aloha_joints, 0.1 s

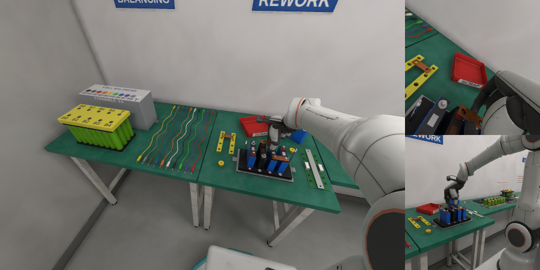R joints 4 -5 118 -8 35 -11, 590 -12 104, -2 0 -100, 100 -5 -2, 6, tips 25 44 154, 25 82 157, 9 62 90, -14 59 81, -31 59 73. Torso joints 353. Base. Camera 22 175 626, 72 16 -67, 22 -98 0
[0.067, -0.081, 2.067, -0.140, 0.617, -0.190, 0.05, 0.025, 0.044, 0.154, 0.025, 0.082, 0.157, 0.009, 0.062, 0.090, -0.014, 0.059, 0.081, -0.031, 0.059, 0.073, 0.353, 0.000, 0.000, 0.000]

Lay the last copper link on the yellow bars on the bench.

[0.031, -0.089, 2.031, -0.194, 0.672, -0.143, 0.00, 0.025, 0.052, 0.152, 0.027, 0.074, 0.153, 0.009, 0.064, 0.089, -0.015, 0.061, 0.079, -0.031, 0.060, 0.072, 0.353, 0.000, 0.000, 0.000]
